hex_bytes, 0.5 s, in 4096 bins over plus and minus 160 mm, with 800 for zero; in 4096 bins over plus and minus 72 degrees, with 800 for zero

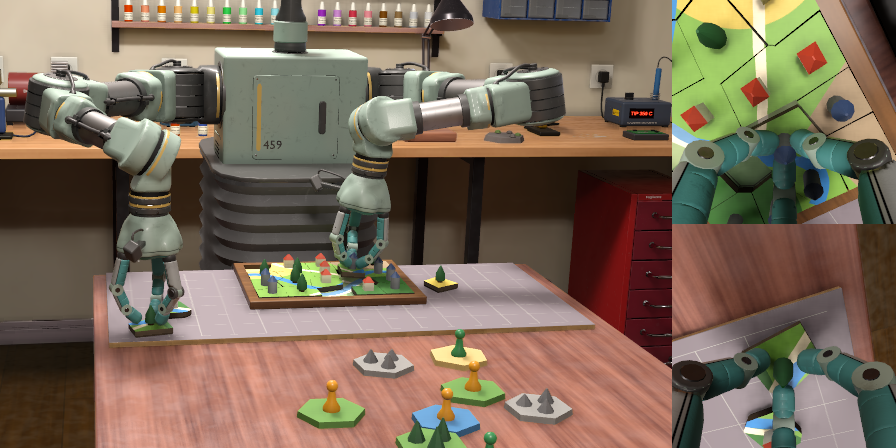R -254 511 1561, 0 100 0, -81 0 59, 25, tips 0 -21 147, 17 10 147, -18 10 147. L 46 499 1849, -13 99 1, -15 -3 99, 10, tips 0 14 146, 11 -7 145, -11 -6 145. Base. Camera 1299, 1 23 97, 100 -3 0

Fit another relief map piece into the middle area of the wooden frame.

7F87FF80A800800800D1B8008027F380080080080080080081E7FF87A8017487DCFFF8008008008008008007FD7F880D800800800
